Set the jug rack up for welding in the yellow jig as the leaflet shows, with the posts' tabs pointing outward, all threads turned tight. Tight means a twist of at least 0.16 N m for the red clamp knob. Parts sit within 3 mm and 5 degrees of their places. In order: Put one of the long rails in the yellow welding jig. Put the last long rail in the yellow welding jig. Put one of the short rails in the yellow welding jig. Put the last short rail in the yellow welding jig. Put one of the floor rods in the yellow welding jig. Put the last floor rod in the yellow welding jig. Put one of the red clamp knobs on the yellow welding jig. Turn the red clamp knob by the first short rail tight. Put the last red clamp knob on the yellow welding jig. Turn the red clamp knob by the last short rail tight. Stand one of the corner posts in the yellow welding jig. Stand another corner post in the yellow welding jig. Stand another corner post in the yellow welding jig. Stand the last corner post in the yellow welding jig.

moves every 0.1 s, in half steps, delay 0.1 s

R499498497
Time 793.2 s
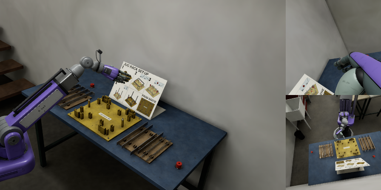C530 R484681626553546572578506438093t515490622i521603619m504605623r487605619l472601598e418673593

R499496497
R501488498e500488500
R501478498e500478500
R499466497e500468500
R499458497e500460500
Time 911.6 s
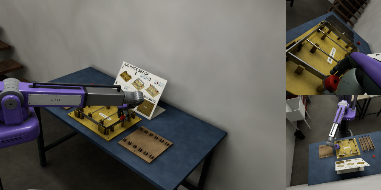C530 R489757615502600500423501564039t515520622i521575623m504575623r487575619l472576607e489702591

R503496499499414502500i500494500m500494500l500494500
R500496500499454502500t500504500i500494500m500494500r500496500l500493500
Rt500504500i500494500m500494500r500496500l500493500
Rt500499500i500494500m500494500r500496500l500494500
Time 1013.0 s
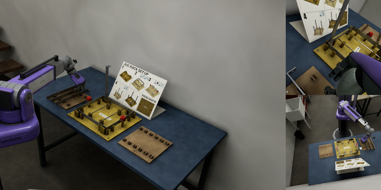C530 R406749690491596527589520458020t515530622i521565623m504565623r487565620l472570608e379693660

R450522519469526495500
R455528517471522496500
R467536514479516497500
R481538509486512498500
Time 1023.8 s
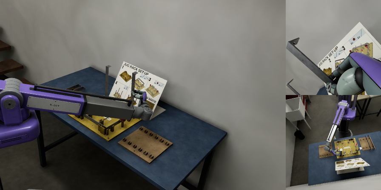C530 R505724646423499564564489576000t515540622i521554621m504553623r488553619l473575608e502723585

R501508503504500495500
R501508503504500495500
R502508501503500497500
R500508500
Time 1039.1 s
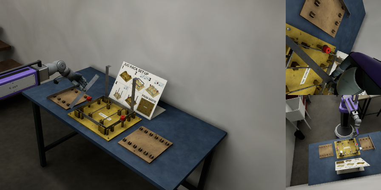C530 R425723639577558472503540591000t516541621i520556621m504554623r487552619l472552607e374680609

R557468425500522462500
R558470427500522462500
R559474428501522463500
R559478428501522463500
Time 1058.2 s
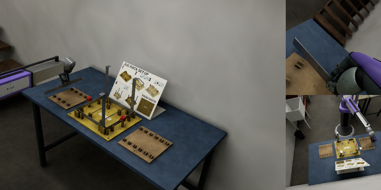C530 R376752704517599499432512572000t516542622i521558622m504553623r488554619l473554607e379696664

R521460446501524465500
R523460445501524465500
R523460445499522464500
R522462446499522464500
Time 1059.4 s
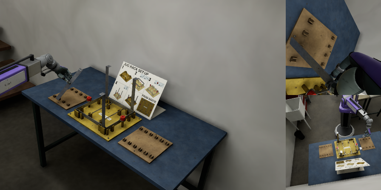C530 R393730672573564478494538592000t516542621i521558622m504553623r488554619l473554607e352683634

R527466446500524462500
R527468446501524463500
R527468446501524463500
R527468446501524463500
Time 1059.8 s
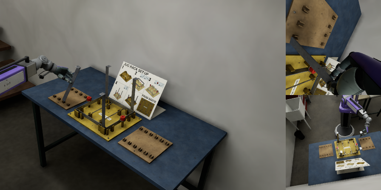C530 R398723661582546466518536591000t516542621i521558622m504553623r488554619l473554607e347685629

R529468447500524462500
R529470447500522462500
R530474445501522463500
R531478446501524465500
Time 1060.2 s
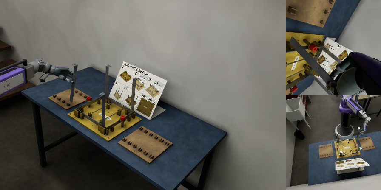C530 R404716650585525453540528587000t516542621i521558622m504553623r488554619l473554607e345689626

R531482448501524465500
R528490453500522467500
R519506464501516474500
R513518477501510483500
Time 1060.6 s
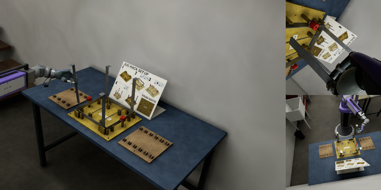C530 R410712640580506441558516580000t516542621i521558622m504553623r488554619l473554607e346696624

R506516487500506491500
Rt497510496m501494497
hold
hold
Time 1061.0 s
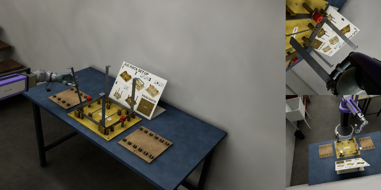C530 R411714637577500437563510577000t516542621i521558622m504553623r488554619l473554607e347702624

hold
hold
R501500498
hold
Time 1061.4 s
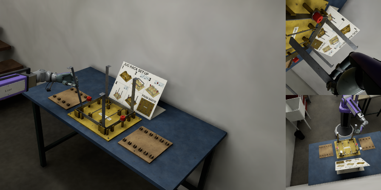C530 R411714637577500437563511577000t516541621i521557622m504553623r488554619l473554607e347702624

hold
hold
R498500495500496504500
R497502492498494510500
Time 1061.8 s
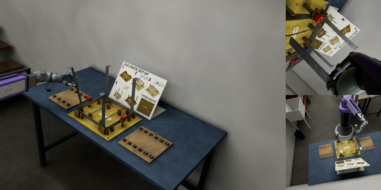C530 R412715637577500437563511577000t516541621i521557622m504553623r488554619l473554607e347702624

R497502492498492514500
R497504492498492514500
R497504492498492514500
R497506492498492514500
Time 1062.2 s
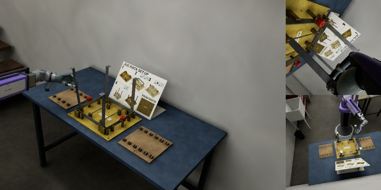C530 R411716636580506440558517580000t516541621i521557622m504553623r488554619l473554607e347700621

R496510494498494514500
R498512495498494510500
R500508496499496506500
hold
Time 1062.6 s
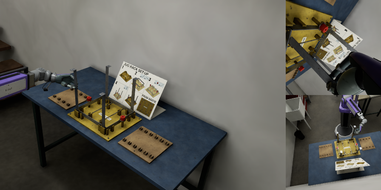C530 R411718635582512444553523582000t516541621i521557622m504553623r488554619l473554607e347698618

hold
hold
R499500497
R499506497
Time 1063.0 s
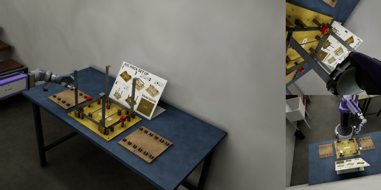C530 R411719635582513445552524582000t516541621i521557622m504553623r488554619l473554607e347698617

R499510497499502502500
R499510497
R501508498
R504506502
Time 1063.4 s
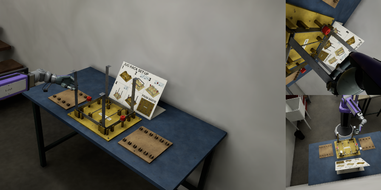C530 R410721635582513444552525582000t516541621i521557622m504553623r488554619l473554607e347699618

R506502505
R508500506
R508498506
R506498505
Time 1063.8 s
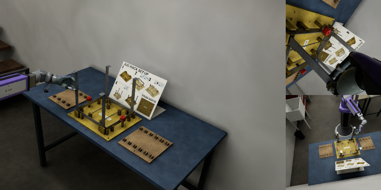C530 R411722636582513444552525582000t516541621i521557622m504553623r488554619l473554607e348700619

R505502504
R502506501
R499508497
R498508495499500502500
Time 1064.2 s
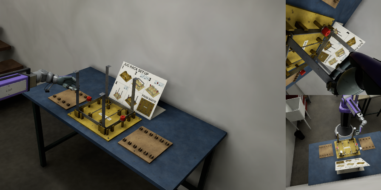C530 R412723637582513444552525582000t516541621i521557622m504553623r488554619l473554607e349701620

R496508494497500503500
R496508494496500505500
R496510494496500505500
R496510494496500505500
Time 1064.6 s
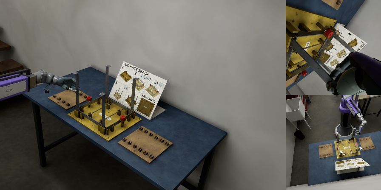C530 R412725637581513444552527581000t516541621i521557622m504553623r488554619l473554607e349702620

R498510495i499494498
R500510496
R499510497
R499510497
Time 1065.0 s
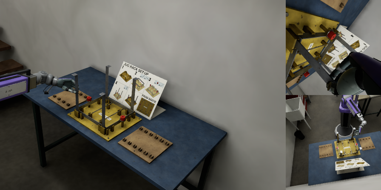C530 R411728636581514443551530581000t516542621i521558622m504552623r488554619l473554607e349703620

R499510497
R501510498
R501510498
R501510498
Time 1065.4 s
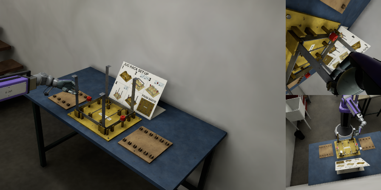C530 R411730636581514443551530581000t516542621i521558622m504552623r488554619l473554607e349705620

R499510497
R499510497
R499510497
R501508498
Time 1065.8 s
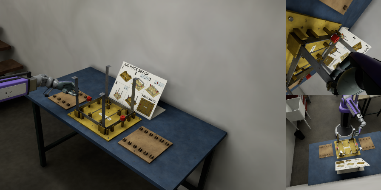C530 R411733636581514443551530581000t516542621i521558622m504552623r488554619l473554607e349707620

R501508498
R501510498
R499508497t496509496
hold
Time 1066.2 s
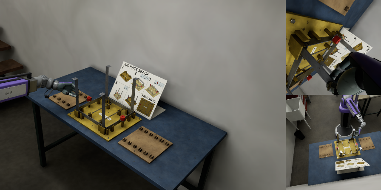C530 R411735636581514443551530581000t516542621i521558622m504552623r488554619l473554607e349709620

hold
hold
R501502498t498507497i500496499m500496498
Rt499503499i500499499m500499499
R501502498t501500500i500501500m500501500
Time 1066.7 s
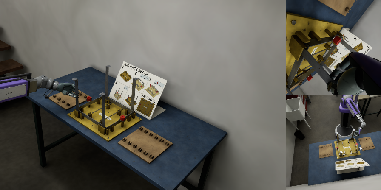C530 R411735636581514443551530581000t514541622i520557622m504552623r488554619l473554607e349709620

Rt501500500r500501500l500501500
Rt501499500i500501500m500501500r500502500l500502500
Ri500501500m500501500r500502500
Rt500497500i500503500m500503500r500504500l500504501
Rt500492500i500508501m500509500r500508500l500506501
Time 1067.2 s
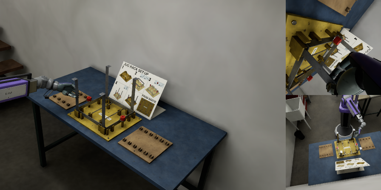C530 R411736636581514443551530581003t515539622i520560622m504554623r488556619l473555607e349710620

Rt500492500i500510501m500510500r500508501l500510501
Rl500507500
Rt500497500r499503500l500505500
Ri501500500l499504500
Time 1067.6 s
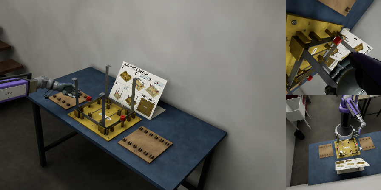C530 R411736636581514443551530581020t515531622i520569623m504564623r488564620l473565608e349710620

Rl499503500
Ri500498500
Ri500498500
Ri500497500
Ri500497500
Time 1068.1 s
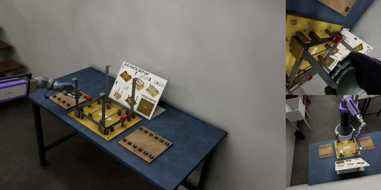C530 R411736636581514443551530581021t515530622i521568623m504565623r487565619l472568608e349710620

R491498505t500495500i500502500m500505500r500505500l500504500
R472494518t500491500i500507500m500509500r500509500l501506500
R453488531t500489500i500511500m500511500r500511500l500509499
R440478539t500488500i500511500m500511500r500511500l500511498
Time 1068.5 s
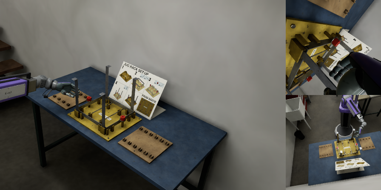C530 R408735639581514443551530581031t515525622i521571623m504571623r487571619l473572608e347709621

R443466538
R449452534
R460448525
R469452519
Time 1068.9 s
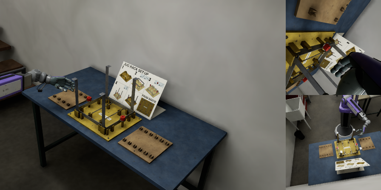C530 R397728646581514444551530581049t515515622i521579623m504580623r487580619l473582606e338705628

R482468511
hold
hold
hold
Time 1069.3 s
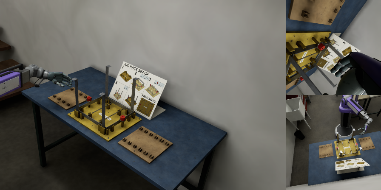C530 R393723649581514443551530581050t515515622i521580623m504580623r487580619l473582606e335699631

hold
hold
hold
hold
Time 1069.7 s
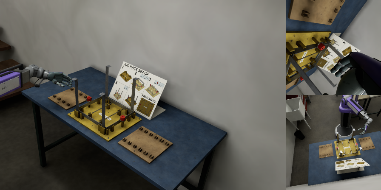C530 R394723649581514443551530581050t515515622i521580623m504580623r487580619l473582606e335699631

hold
hold
hold
hold
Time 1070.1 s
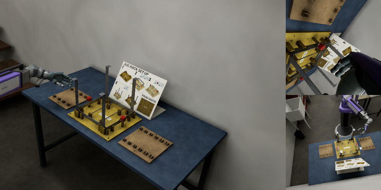C530 R394723649581514443551530581050t515515622i521580623m504580623r487580619l473582606e335699631

done
